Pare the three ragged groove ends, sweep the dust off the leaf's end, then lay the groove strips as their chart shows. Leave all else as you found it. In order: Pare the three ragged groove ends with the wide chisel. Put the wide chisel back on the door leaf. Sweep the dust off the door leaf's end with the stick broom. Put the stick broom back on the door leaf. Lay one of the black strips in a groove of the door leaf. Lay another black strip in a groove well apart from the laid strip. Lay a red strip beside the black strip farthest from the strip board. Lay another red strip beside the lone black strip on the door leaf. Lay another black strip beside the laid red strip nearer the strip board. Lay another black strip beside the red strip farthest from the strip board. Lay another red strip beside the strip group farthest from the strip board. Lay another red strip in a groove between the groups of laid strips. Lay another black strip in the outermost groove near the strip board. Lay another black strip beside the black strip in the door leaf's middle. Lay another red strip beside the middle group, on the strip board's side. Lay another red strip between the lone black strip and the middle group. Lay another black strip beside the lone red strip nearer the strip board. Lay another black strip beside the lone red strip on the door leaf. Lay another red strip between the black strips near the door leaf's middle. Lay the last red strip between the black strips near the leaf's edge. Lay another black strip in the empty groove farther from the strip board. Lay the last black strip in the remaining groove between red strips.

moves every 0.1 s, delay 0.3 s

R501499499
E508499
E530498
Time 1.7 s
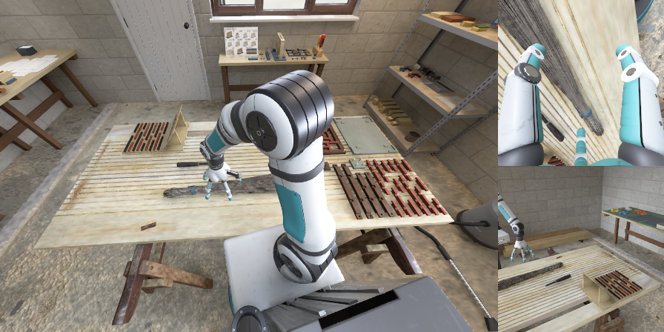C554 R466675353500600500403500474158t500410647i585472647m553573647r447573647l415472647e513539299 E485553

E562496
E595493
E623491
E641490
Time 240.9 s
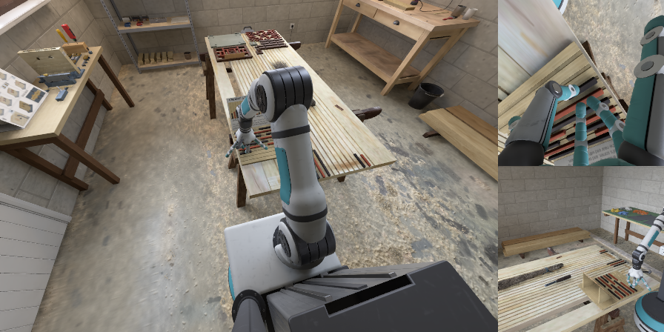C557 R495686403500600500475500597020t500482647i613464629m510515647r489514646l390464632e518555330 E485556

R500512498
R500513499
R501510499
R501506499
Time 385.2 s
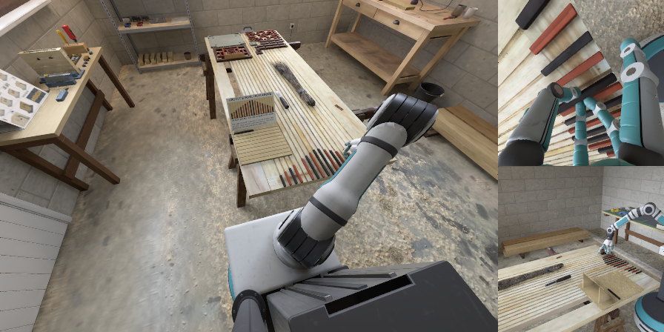C557 R643691388501600509403503477011t500486646i592470644m508510646r492510645l411471645e585568323 E485556

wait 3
R499498499
hold
R499498499
hold
hold
R498502500
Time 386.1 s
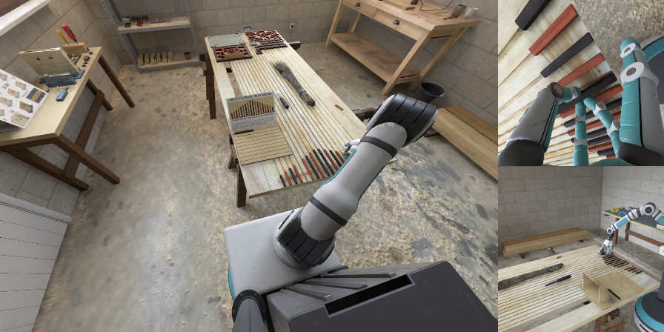C557 R643692388501600509403503476011t500486646i592470644m508510645r492510645l411471645e586568324 E485556

R498505500
R499505499
R500504499
R501503500
R503502500t500509495m499494497r500494497
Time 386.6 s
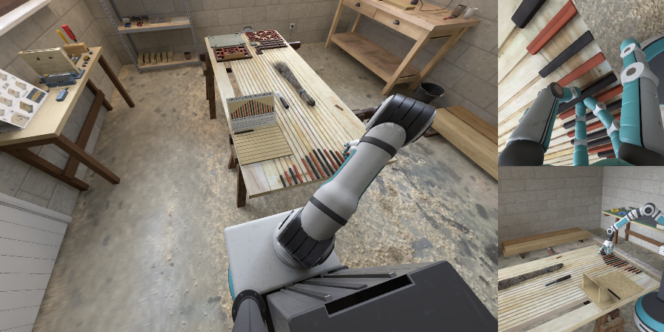C557 R643693388501600509403503476011t500486646i592470644m508510645r492510645l411471645e586569324 E485556

R501501499498500499500
R498501498497500499500
R498501499496500499500
R500501500497500499500
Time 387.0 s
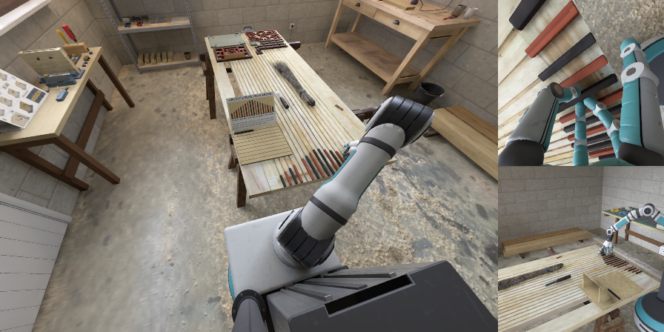C557 R644695389501600509403503476011t500486646i592470644m507511645r491510645l411471645e587570325 E485556

R500501500498500499500
R499500499t500507496m500495498r501495498
R499499499499500500500t500502499m500498500r500498500
Rt500499500m500501500r499500500
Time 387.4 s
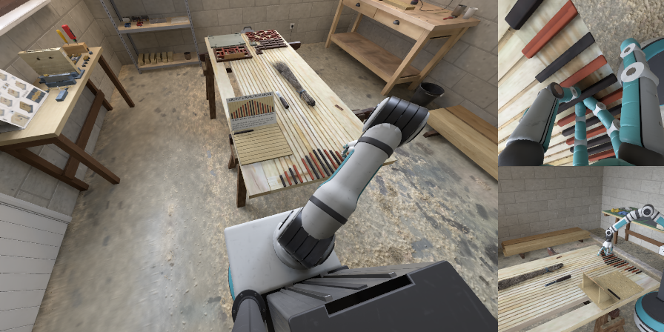C557 R643696389503600504403503476011t500486646i592470644m507510645r492510645l411471645e586572326 E485556

Rr499500500
Rm501501500r499501500
Rt500499500
Rm502501500r499501500
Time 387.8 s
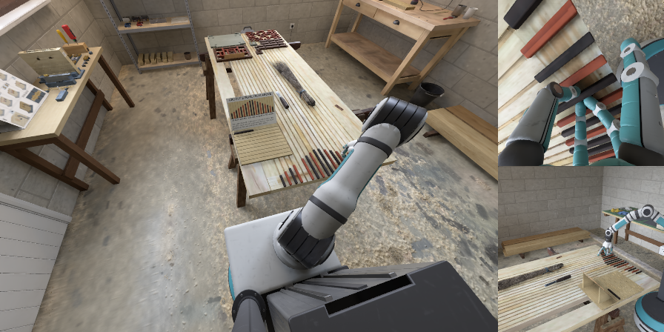C557 R643696389503600502403503476013t500484646i592470644m507511646r491511646l411471645e586572327 E485556

Rr498501500
Rt500499499m502502500
R499498499
Rr499501500
R499498499
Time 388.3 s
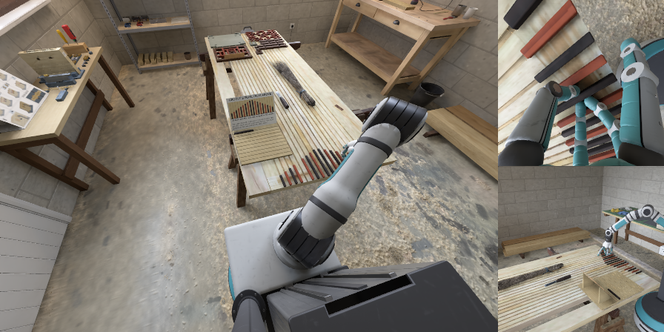C557 R643696389503600502403503476015t500483646i592470644m508512645r491512645l411471645e586572327 E485556

R499498499t500501501r501500500
hold
hold
R499497499m500500501
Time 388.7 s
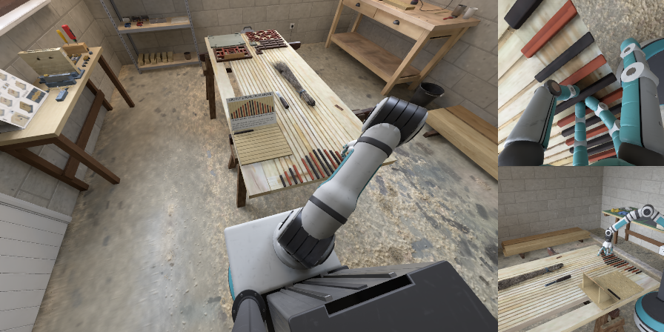C557 R643696389503600502403503476017t500482645i592470644m509513645r489513645l411471645e586572327 E485556

R499495499
R499491499i503499499l497499499
R499487499t500499500i511497493r500501501l488496493
R493483501500502500500i514496490m500501500r499501501l484495491
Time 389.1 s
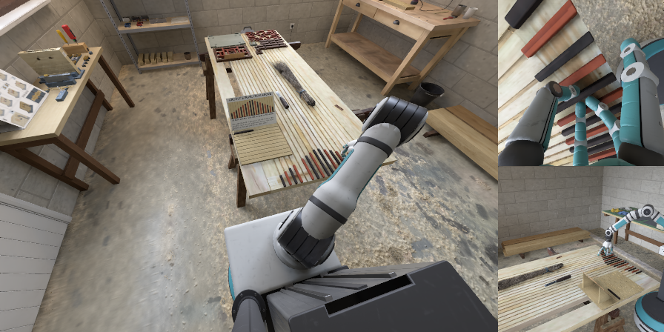C557 R643695388503600502403503476017t500483646i592470644m510513645r490512645l411471645e586572326 E485556

R485483504500505500500m501501501r499501501l485495490
R471487510500509500500i508497493l488496491
R459491515500513500500r500501500l495499496
R451495517500515501500r500501500l496499497
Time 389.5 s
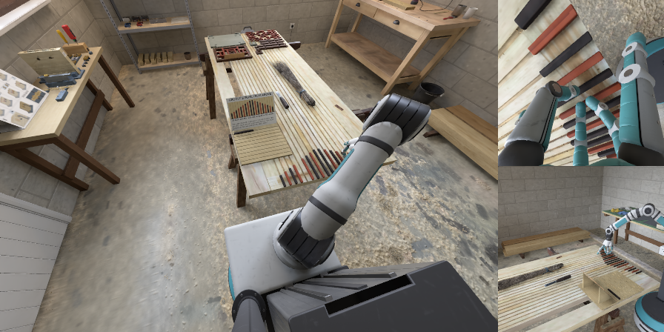C557 R642691389503600502403503477017t500483646i600468640m510513646r490513646l400467640e584569325 E485556

R449496517500516501500l496499496
R448497518500517501500
R448497518500517501500l496499496
R448497518500517501500
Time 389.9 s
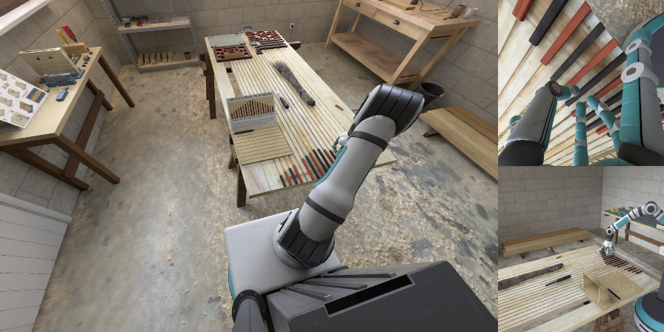C557 R626687395503600502400503495019t500483646i603466637m511514647r490514646l390464632e576564327 E485556

R448497518500517501500
R448497518500517501500
R448497518500517501500
R448497518501516501500
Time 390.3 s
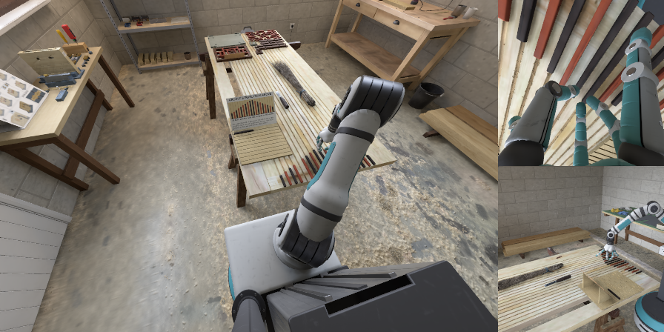C557 R606686402503600501402503517019t500483646i603466637m511514647r490514646l390464632e566561331 E485556

R448497518501516501500
R449497518500517501500
R449497518500517501500
R448497518500517501500
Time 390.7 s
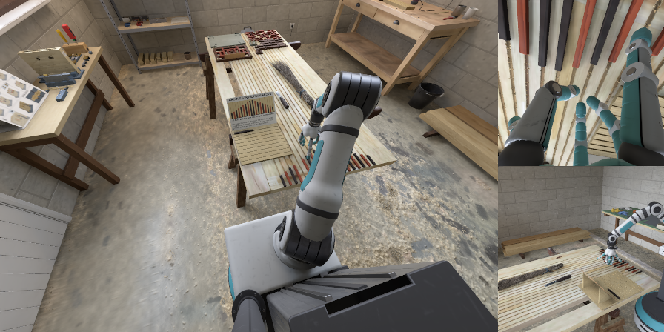C557 R581685412502600501410502544019t500483646i603466637m511514647r490514646l390464631e556560334 E485556

R448497518500517501500
R449497518500516501500
R449497518500516501500
R449497518500517501500
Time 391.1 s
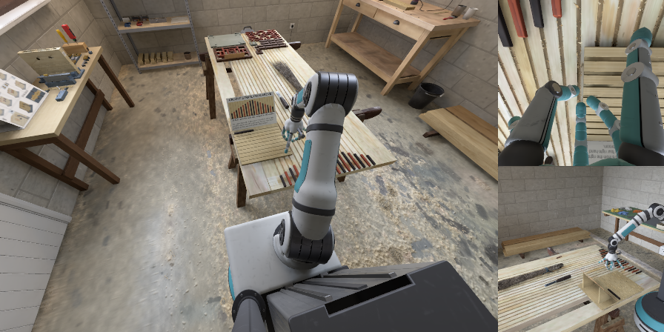C557 R558684420502600500425501566019t500483646i603466637m511514647r490514646l390464631e546562338 E485556

R449498518500517501500
R449498518501516501500
R449499518501515500500
R449501518500513500500
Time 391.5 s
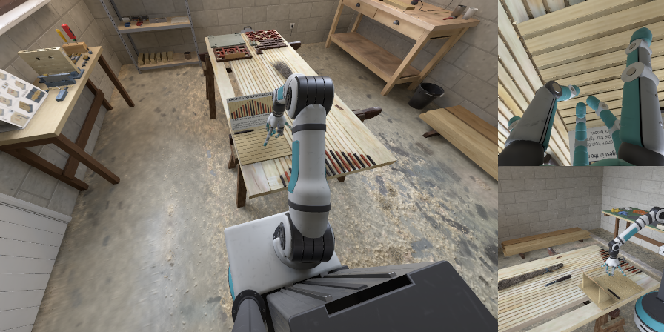C557 R536683429501600499444501583019t500483646i603466637m511514647r490514646l389464631e536566342 E485556

R449504518500511501500
R452506518501509501500
R456506516501507501500
R467505511500505501500
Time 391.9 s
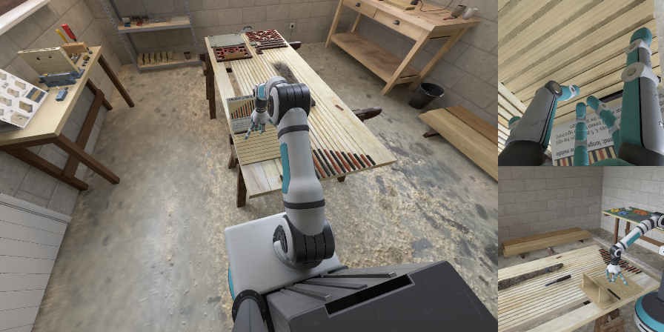C557 R513683437501600499464501593019t500483646i603466637m511514647r490514646l389464631e526575347 E485556

R479503507500503501500
R491501503
hold
hold
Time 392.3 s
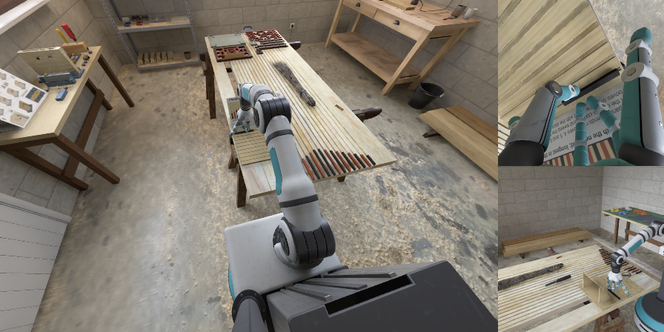C557 R495686444501600499475501597019t500483646i603466637m511514647r490514646l389464631e517587351 E485556

hold
hold
hold
R502499499
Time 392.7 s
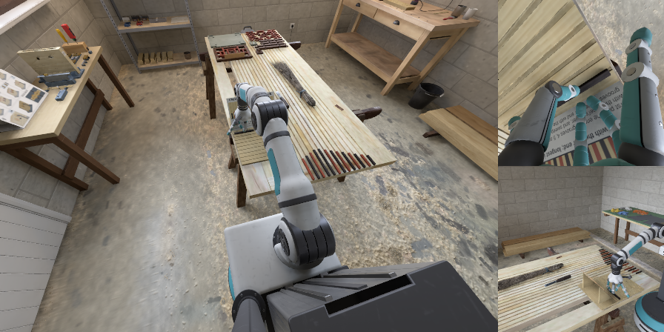C557 R492687445500600499476501597019t500483646i603466637m511514647r490514646l389464631e516590352 E485556

R503499499
hold
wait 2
R501503499
R501508498
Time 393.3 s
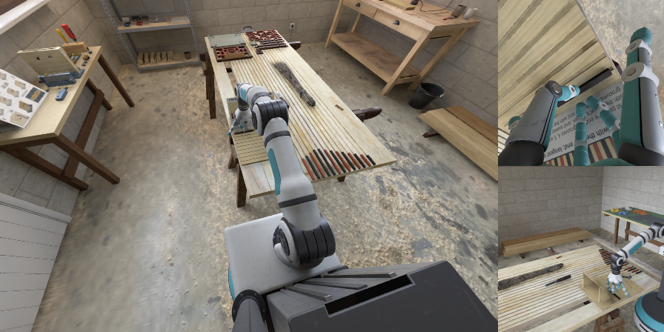C557 R493687445500600500476500597019t500483646i603466637m511514647r490514646l389464631e516589352 E485556

R501512498
R501512499
R501509499
R501505499
R501502499
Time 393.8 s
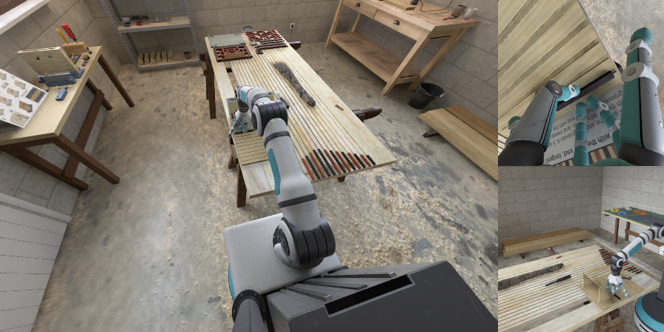C557 R493690445500600499476501597019t500483646i603466637m511514647r490514646l389464631e516591353 E485556

Rm500501500
Rt500501500i510497492m499499500r501499500l498499498
Rt500504500m497496500r503496500
R501501499
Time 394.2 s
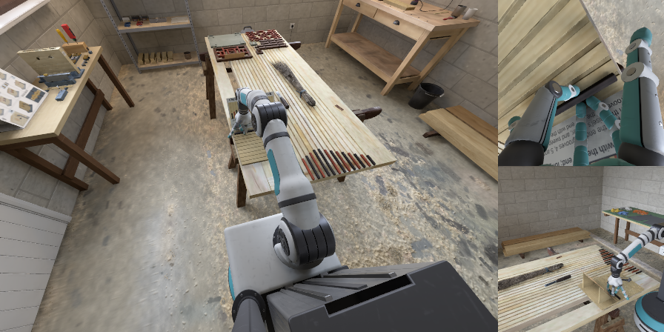C557 R493693445500600500476500597019t500483646i603466637m510514647r490514646l389464631e516592353 E485556

Rt500504500m497496500r503496500
Rt500502499m498499499r501499499
Rt500506496i500501500m497496497r502497497l501500500
Rt500509494i496501503m495494495r504494495l504501503
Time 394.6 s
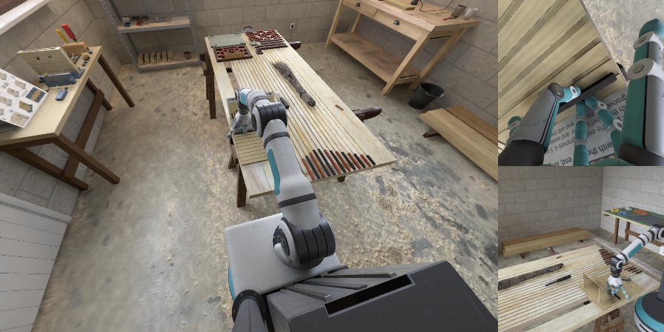C557 R493693445500600500476500597013t500485647i611464631m509511647r491512647l389464631e516592353 E485556

Ri494502505l506502505
Rt500509495i494502505m496493496l505502504
Ri497501503r503494497l503501502
Ri498501501
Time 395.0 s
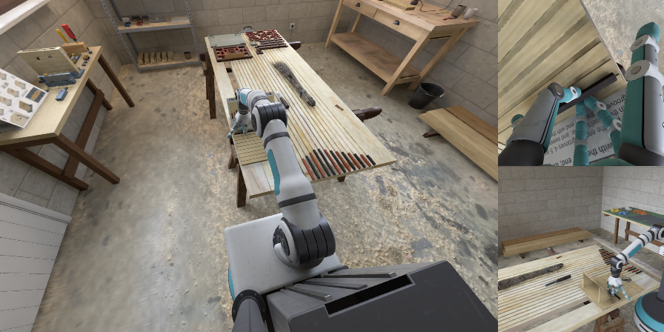C557 R493693445500600500476500597011t500486646i606465635m508511646r493511646l395466636e516592353 E485556

Rl499500500
Ri497501502
Ri494502503m497493497l498499499
R501498498l501500500
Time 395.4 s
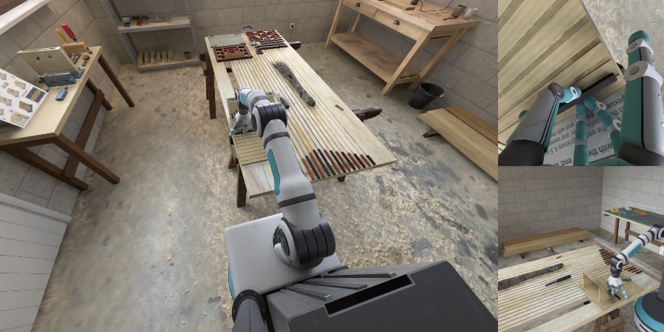C557 R493693445500600500476500597011t500486646i600468639m507511646r493511646l402468641e516592353 E485556

R501496498
R502490498i495501503m497493496l500500499
R503484497500499500500
R510481491501496500500
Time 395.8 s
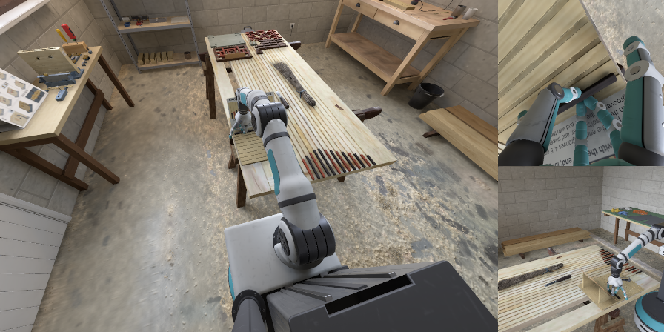C557 R493693445500600500476500597011t500486646i595469642m507511646r493511646l401468640e516592353 E485556

R519482483501493500500
R530485474500489499500t500508496m498492496r502493497
R538489467500486499500
R539493465500484499500
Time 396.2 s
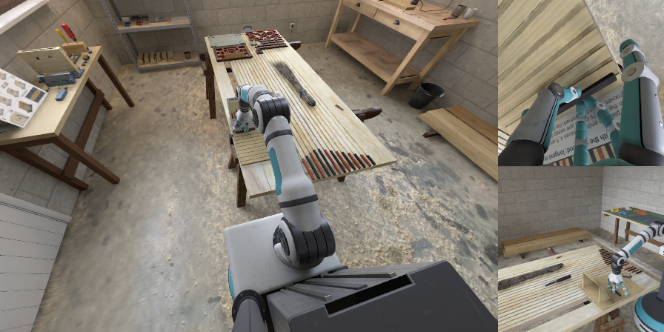C557 R495687442500600500472500596011t500486646i590470645m507511646r493511646l405469643e517586351 E485556

R538496466500483499500
R536499468500482499500
R534500469501482499500
R533501470501482499500
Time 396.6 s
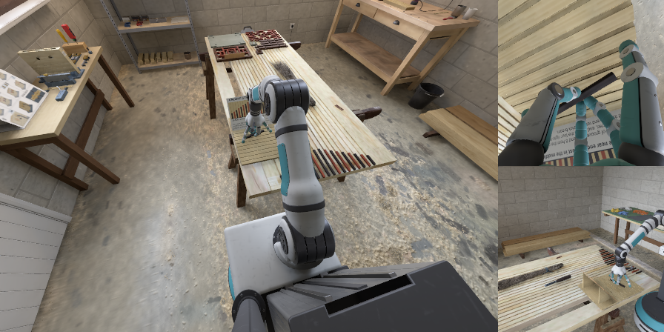C557 R510683429501600501452499587011t500486646i590470645m508510646r493510646l405469643e524569343 E485556

R533502471500481499500
R533502471500481498500
R532502471501481498500
R532502470501481499500
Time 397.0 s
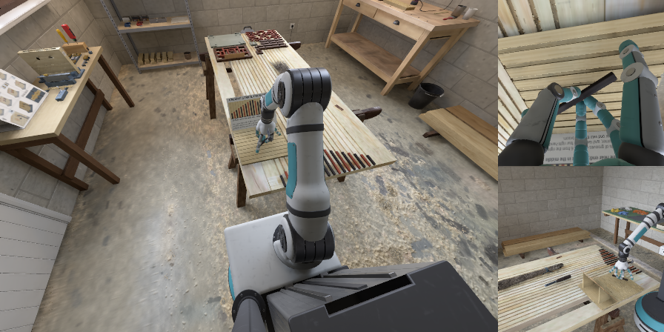C557 R523683417502600503432499573011t500486646i590470645m508510646r493510646l405469643e530558335 E485556

R533502470500481499500
R533502471500482499500
R532502471501482499500t500509495i501500499m498493496r501493497
R532502471501481498500
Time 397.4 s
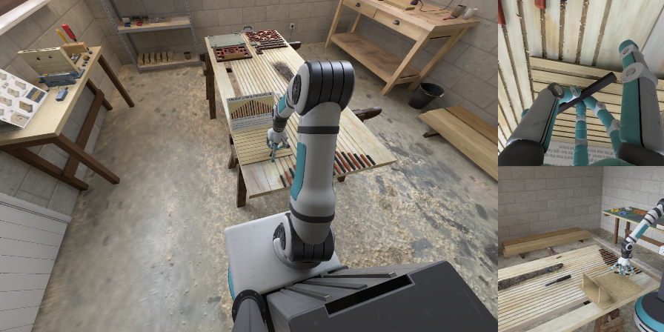C557 R539685403502600505412500547011t500486646i590470645m508510646r493510646l405469643e536551328 E485556

R532502471501481498500
R532502471500481499500i499501500
R532502470500481499500
R533502471501481498500
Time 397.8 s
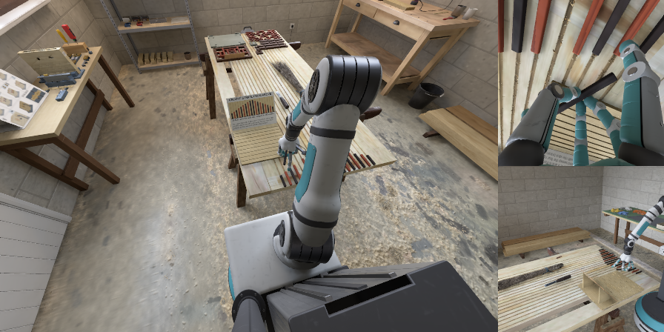C557 R551686392502600507403501524010t500486646i590470645m508510646r492510646l405469643e542546322 E485556

R532503471501481498500
R527505475500484499500m499493497r501493497
R520508481500488499500
R512508489500493499500
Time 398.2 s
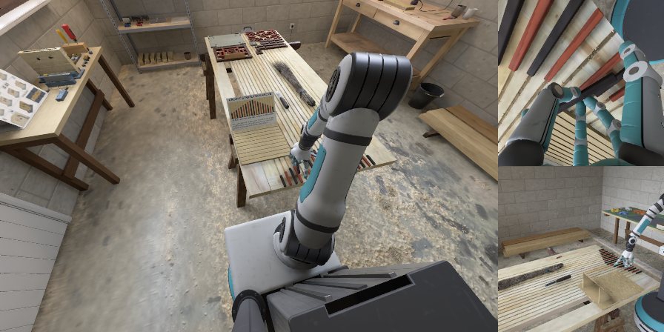C557 R567688378502600509400502492010t500486646i589471645m508510646r492510646l405469643e548543315 E485556

R505507495
hold
hold
hold
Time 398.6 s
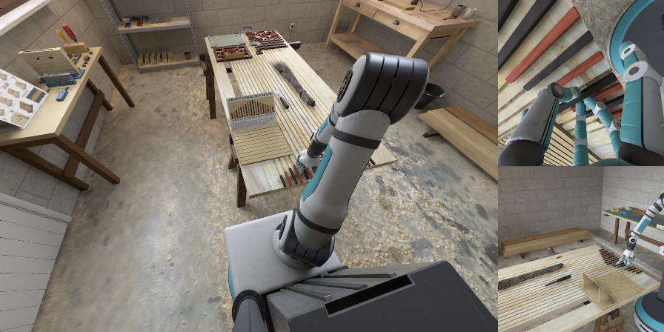C557 R574691371501600509403503477011t500486646i589471645m508510646r492510646l405469643e553543313 E485556

hold
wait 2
R499500500m500492496r500493496
R499500499500499500500
R500499499
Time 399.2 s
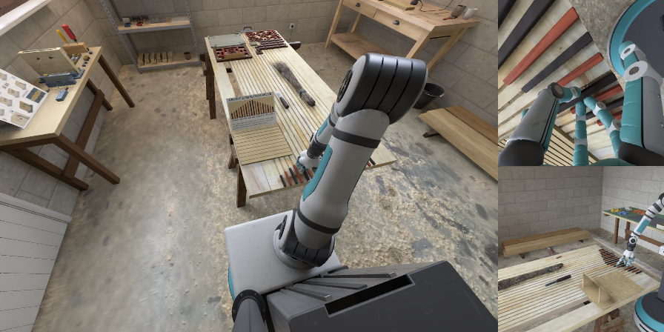C557 R574692371501600509403503477011t500486646i589471645m508510646r492510646l405469643e553543314 E485556

hold
hold
R500502499
R499505499501501500500
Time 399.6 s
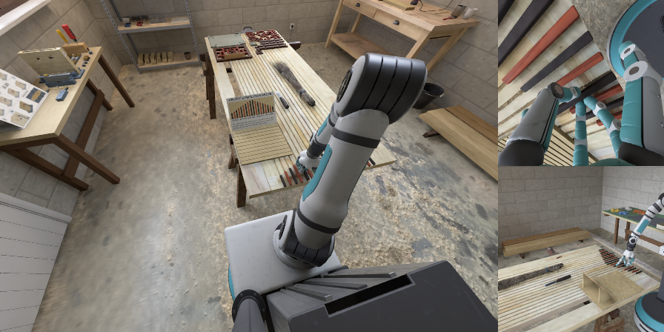C557 R574692371501600509403503476010t500486646i589471645m508510646r492510645l405469643e553543314 E485556

R499506499
R500505499
R502504500
R504502500499500500500
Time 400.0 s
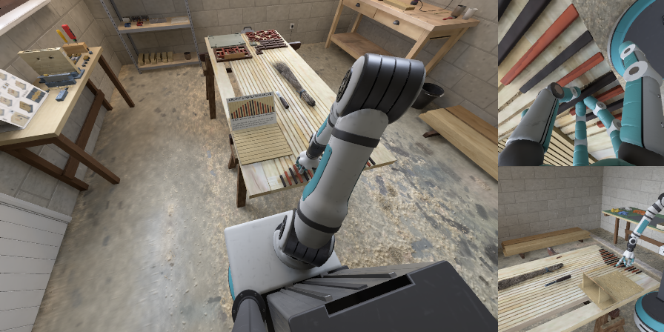C557 R574693371502600510403504477010t500486646i589471645m508510646r492510645l405469643e553544315 E485556

R502502500498500500500t500510494m500493497r499494498
R498502500497500499500
R499501500496500499500
R502501500496500499500
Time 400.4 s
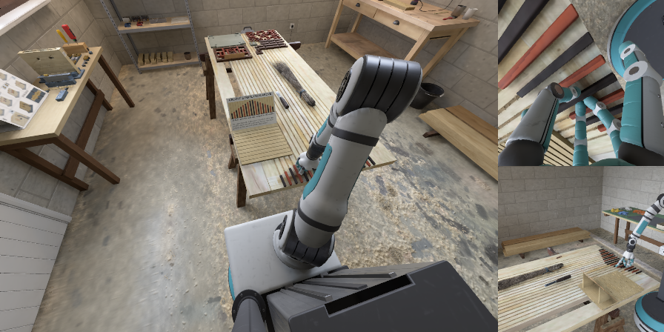C557 R575695371501600508403503477011t500486646i589471645m508510646r492510645l405469643e554545317 E485556

R502501499
R500500499t500508496m500495498r500495498l496499497
R500500499500500500500t500502499m500498499r500498499l499500499
Rt500499500m501500500r499500500l499500500
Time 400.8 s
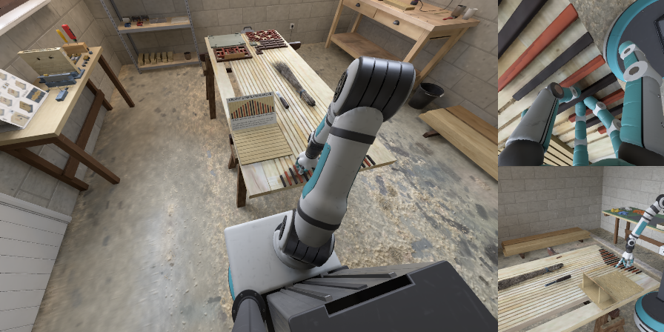C557 R575696371503600503403503477011t500486646i589471645m508510646r492510646l405469643e554547319 E485556

Rm501501500
Rt500499500r499501500
Rm501501500
Rt500498499i504499498m502503500r498503500l496499498
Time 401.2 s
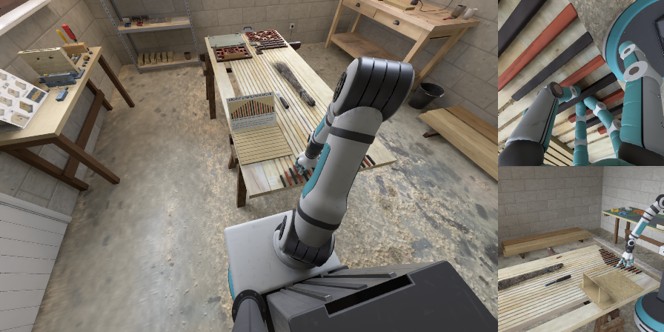C557 R574696371503600503403503477012t500484646i589471645m508510646r492511646l407470644e554547319 E485556

Rm503503500r497503500l497499498
R500499499t500499500m503503501
R499498499i502499499
R499497499r500500501
Rt500501500
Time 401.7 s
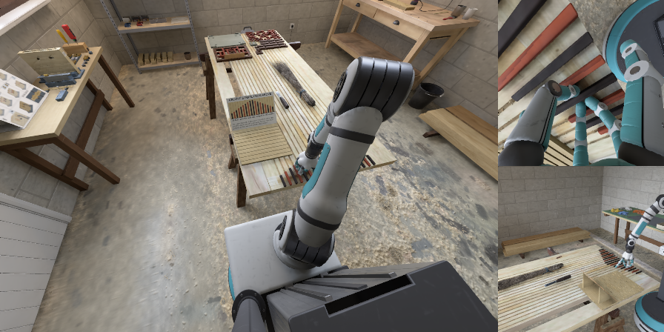C557 R574696371503600503403503477017t500482646i592471644m510513645r490513645l403469642e554547319 E485556

Rr501499500
Ri506498497m499500500l493498495
hold
Rl494498496
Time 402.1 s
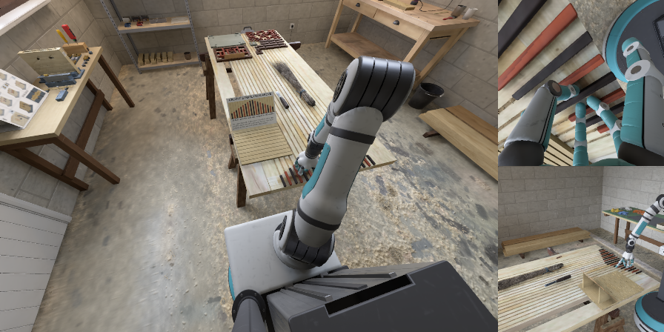C557 R574695371503600503403503477020t500482646i593470643m511514646r489514646l404469643e554546319 E485556

R500498500t500499500
R500496500
R500491499i505498497r500501500l495498496
R500487498i509497493l495498496
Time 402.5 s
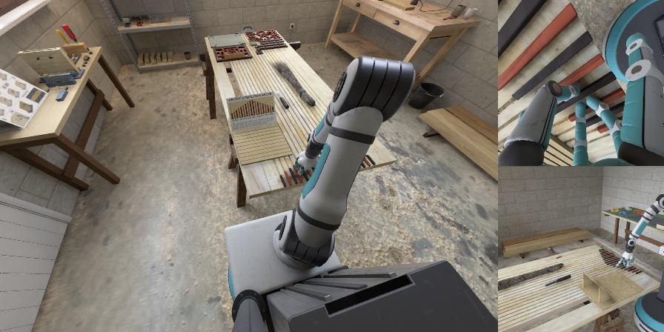C557 R574695371503600503403503477019t500483646i599468640m511514646r490514646l401468641e554546319 E485556

R502481497500502500500i509497493m500501501
R504476494501505501500t500500501i507498494l496499497
R508473487503511503500i508497493l496499497
R513472481504517505500i504499497l496499496
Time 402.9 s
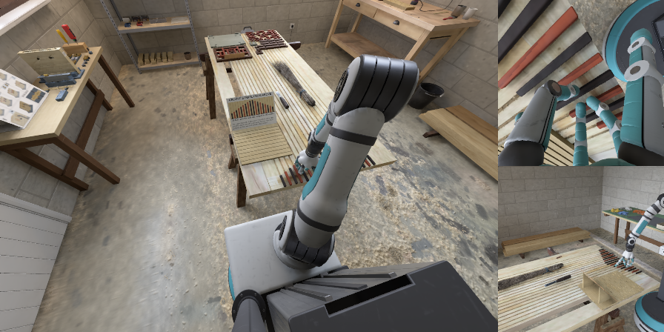C557 R574692371503600503403503477019t500482646i605466636m511514646r490514646l397467638e553545316 E485556

R516471478505521506500i503499497l496499496
R517471476505522506500
R517470475505522506500l496498496
R517470475505523506500
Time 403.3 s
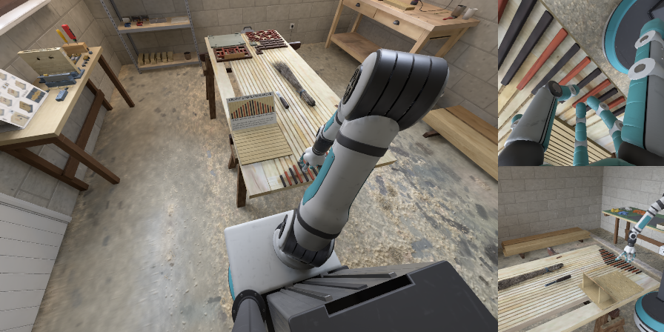C557 R577681366500600506400500493020t500482647i611464631m511515647r490514646l393465635e551539305 E485556

R517471476505523506500
R517472476505523506500
R516473477504522506500
R515474479504520505500
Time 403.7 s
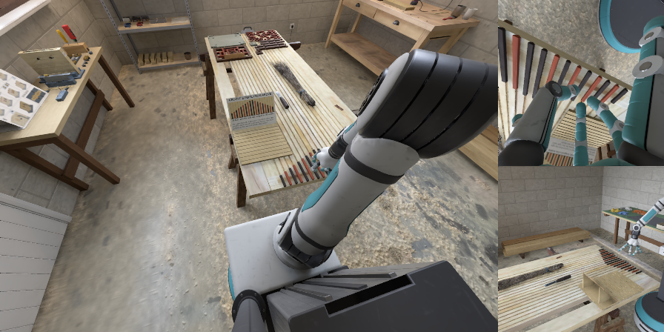C557 R584668356494599516404490526020t500482647i613464629m511515647r490514646l394465635e548533288 E485556

R511481484503514504500
R507488490502509502500
R504495496
R501498499500501500500
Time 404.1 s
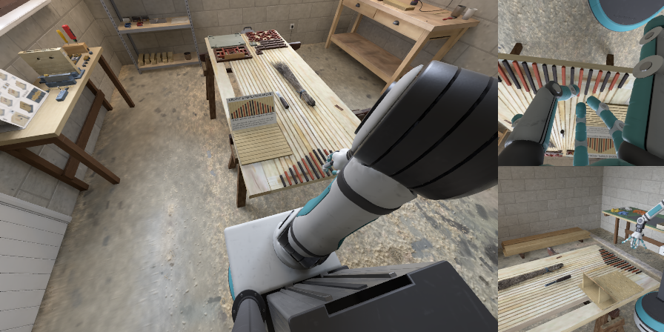C557 R591656347493596526419479555020t500482647i613463629m511515647r490514646l394465635e540531276 E485556

hold
R500500500
hold
hold
